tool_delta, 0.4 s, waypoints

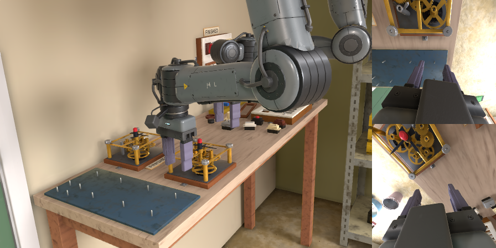R 106 335 1092, 0 100 0, -50 0 86, 70. L -40 366 859, 0 100 0, 71 0 -70, 50. Base. Camera 455, -2 30 95, 100 6 0

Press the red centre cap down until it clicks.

R499501501500500500500 L500500500 B500500500
